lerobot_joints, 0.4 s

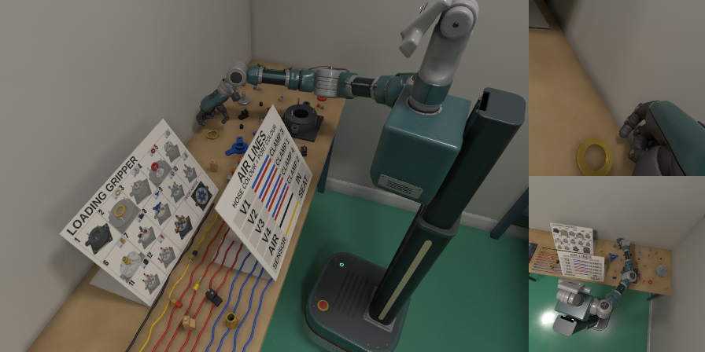R joints 68 20 -59 54 68 -59 -15, 734 -59 51, 0 0 -100, 77 64 0, 40, tips 15 9 115, 15 85 117, 6 44 74, -10 40 66, -22 39 60. Torso joints 661. Base. Camera 45 758 884, 34 -59 -73, -87 -49 0
{"j1.pos": 68.0, "j2.pos": 19.7, "j3.pos": -58.7, "j4.pos": 53.6, "j5.pos": 68.1, "j6.pos": -59.2, "j7.pos": -15.1, "grip.pos": 42, "thumb_x.pos": 15.2, "thumb_y.pos": 9.3, "thumb_z.pos": 115.3, "index_x.pos": 15.1, "index_y.pos": 84.6, "index_z.pos": 116.5, "middle_x.pos": 5.9, "middle_y.pos": 43.7, "middle_z.pos": 74.2, "ring_x.pos": -10.2, "ring_y.pos": 40.0, "ring_z.pos": 66.2, "little_x.pos": -21.7, "little_y.pos": 38.8, "little_z.pos": 60.1, "t1.pos": 660.6, "forward.pos": 0.0, "left.pos": 0.0, "turn_left.pos": 0.0}

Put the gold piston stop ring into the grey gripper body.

{"j1.pos": 66.4, "j2.pos": 16.8, "j3.pos": -58.7, "j4.pos": 49.4, "j5.pos": 67.5, "j6.pos": -55.8, "j7.pos": -17.1, "grip.pos": 41, "thumb_x.pos": 14.4, "thumb_y.pos": 9.5, "thumb_z.pos": 115.4, "index_x.pos": 15.2, "index_y.pos": 84.5, "index_z.pos": 115.9, "middle_x.pos": 5.9, "middle_y.pos": 43.7, "middle_z.pos": 74.1, "ring_x.pos": -10.2, "ring_y.pos": 40.1, "ring_z.pos": 66.5, "little_x.pos": -21.5, "little_y.pos": 38.8, "little_z.pos": 60.1, "t1.pos": 660.6, "forward.pos": 0.0, "left.pos": 0.0, "turn_left.pos": 0.0}
